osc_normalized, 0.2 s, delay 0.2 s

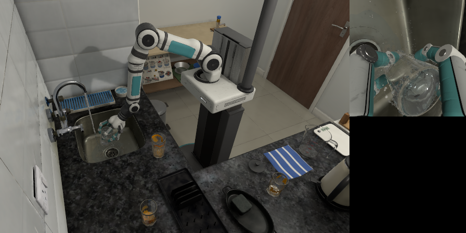R 641 -132 794, 70 -4 -71, 27 -91 32, 56, tips 0 -35 145, 33 -14 144, 19 31 144, -20 30 145, -41 -13 145. Base. Camera 797 886 1804, -39 -64 -66, -87 49 5

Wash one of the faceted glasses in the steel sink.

[-0.007, -0.033, 0.056, -0.310, -0.057, 0.326, 0.48, 0.000, 0.000, 0.000, 0.000, 0.000, 0.000, 0.000, 0.000, 0.000, 0.000, 0.000, 0.000, 0.000, 0.000, 0.000, 0.000, 0.000, 0.000]
